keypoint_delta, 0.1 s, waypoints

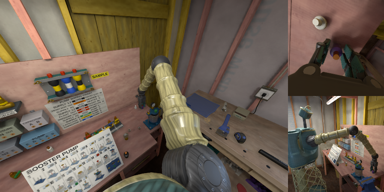R -24 785 886, 1 100 0, 73 0 68, 44. Base. Head -49 35. Camera 821, 0 58 81, 100 0 0

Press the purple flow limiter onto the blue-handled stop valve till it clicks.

R499500500518500516485500485 B500500500 E504500
